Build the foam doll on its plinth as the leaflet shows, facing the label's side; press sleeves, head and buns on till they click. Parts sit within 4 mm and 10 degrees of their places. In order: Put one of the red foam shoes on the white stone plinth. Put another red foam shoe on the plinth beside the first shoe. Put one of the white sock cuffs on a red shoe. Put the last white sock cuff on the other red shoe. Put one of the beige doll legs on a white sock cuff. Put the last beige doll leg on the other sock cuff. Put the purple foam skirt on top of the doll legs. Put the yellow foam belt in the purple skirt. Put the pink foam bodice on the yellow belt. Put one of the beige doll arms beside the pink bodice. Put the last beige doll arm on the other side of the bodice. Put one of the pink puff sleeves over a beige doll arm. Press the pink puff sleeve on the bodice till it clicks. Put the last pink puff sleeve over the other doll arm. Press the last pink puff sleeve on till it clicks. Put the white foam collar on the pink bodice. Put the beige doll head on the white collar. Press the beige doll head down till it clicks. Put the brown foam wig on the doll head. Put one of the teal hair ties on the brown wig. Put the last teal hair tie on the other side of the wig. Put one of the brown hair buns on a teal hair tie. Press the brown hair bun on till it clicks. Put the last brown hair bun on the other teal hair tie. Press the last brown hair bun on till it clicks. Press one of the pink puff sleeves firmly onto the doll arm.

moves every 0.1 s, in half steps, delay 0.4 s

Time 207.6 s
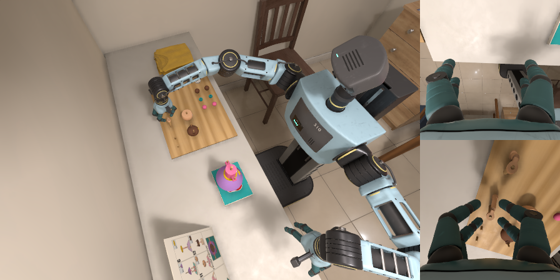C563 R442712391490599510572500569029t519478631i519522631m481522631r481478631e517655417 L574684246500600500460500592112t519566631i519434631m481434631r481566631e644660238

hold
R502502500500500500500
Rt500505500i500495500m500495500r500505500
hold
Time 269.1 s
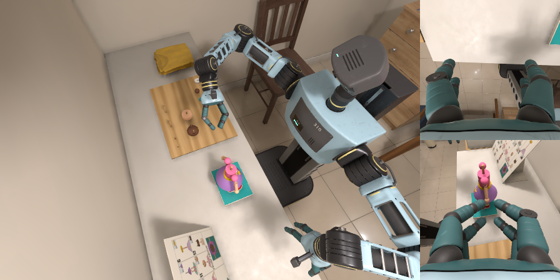C563 R503670355512560421401499484015t519484631i519516631m481516631r481484631e538658463 L574684246500600500460500592112t519566631i519434631m481434631r481566631e644660238

R470552639500542500500e599566545
R470550639500542500500t500496500i500504500m500504500r500496500e597566535
R470550639500542500500e593560525
R470550639500542500500t500496500i500504500m500504500r500496500e588552516
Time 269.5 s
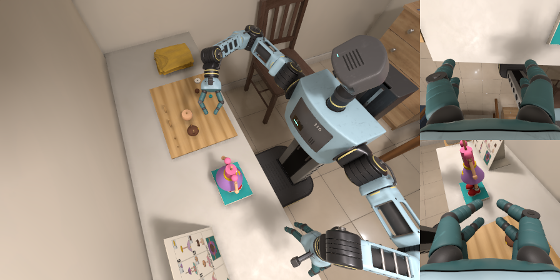C563 R498678377494559420400500507023t519480631i519520631m481519631r481480631e553669475 L574684246500600500460500592112t519566631i519434631m481434631r481566631e644660238

R470552639500542500500e584546510
R470552641500542500500t500496500i500504500m500504500r500496500e580540506
R470552641500542500500e572534502
R472550641500542500500t500496500i500504499m500504499r500496500e566526500
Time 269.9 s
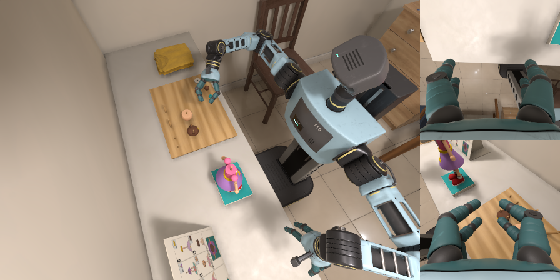C563 R492686398476559423404500529031t519476631i519523631m481523631r481477631e569679480 L574684246500600500460500592112t519566631i519434631m481434631r481566631e644660238

R470550639502544500500e556522498
R470550639502544500500t500497500i500504500m500504500r500496500e546522495
R470552639502544502500
R472554637500542502500t500497500i500503500m500504500r500496500
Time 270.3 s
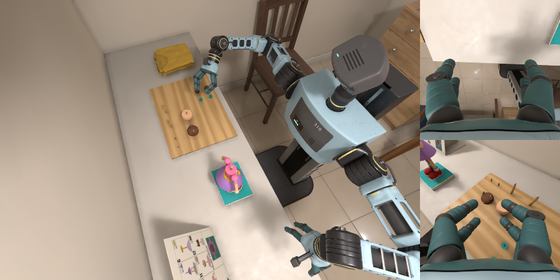C563 R486695423457558430415500552040t519472631i519528631m481527631r481472631e581685480 L574684246500600500460500592112t519566631i519434631m481434631r481566631e643660238

R474562627500536502500
R477572617500530500500m500502500r500498500
R479584599502522500500i500501500e504518494
R484588582502514500500
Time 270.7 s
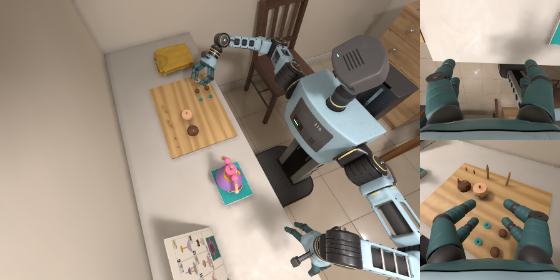C563 R481702442444557440427500569046t519469631i519531631m481531631r481469631e587688480 L574684246500600500460500592112t519566631i519434631m481434631r481566631e643660238

R488580562
R493564542
R497538524
R500520512
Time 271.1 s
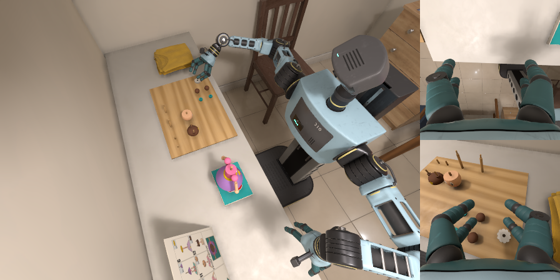C563 R477713460435557449438500579049t519467631i519532631m481533631r481467631e588690479 L574684246500600500460500592112t519566631i519434631m481434631r481566631e643660238

hold
hold
hold
hold
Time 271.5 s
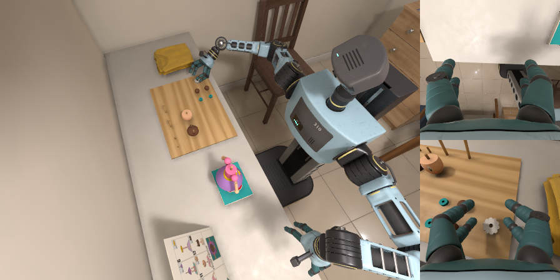C563 R476723467434557450440500580049t519467631i519533631m481533631r481467631e587692478 L574684246500600500460500592112t519566631i519434631m481434631r481566631e643660238

hold
R504498498
hold
R504498498
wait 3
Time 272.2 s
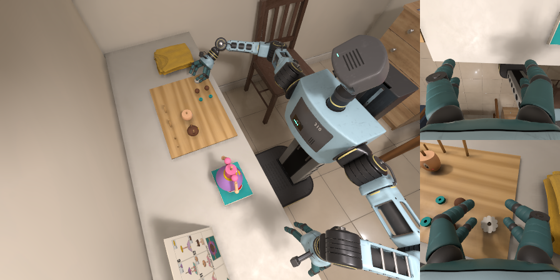C563 R476723467434557451440500580049t519467631i519533631m481533631r481467631e587692479 L574684246500600500460500592112t519566631i519434631m481434631r481566631e643660238

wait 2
R502510500
R502520498
R502528500
R502526500
hold
